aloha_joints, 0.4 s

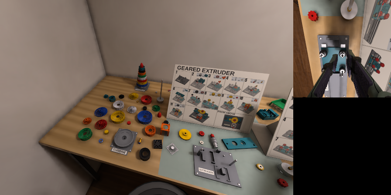R joints 93 100 -87 55 -83 98 -128, 504 -602 71, 0 0 -100, 100 0 0, 23. Torso joints 604. Base. Camera 238 20 522, 73 18 -65, 24 -97 0
[1.622, 1.740, -1.526, 0.952, -1.455, 1.703, -2.232, 0.19, 0.604, 0.000, 0.000, 0.000]

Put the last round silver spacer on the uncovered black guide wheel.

[1.580, 1.818, -1.498, 0.853, -1.426, 1.784, -2.275, 0.21, 0.604, 0.000, 0.000, 0.000]
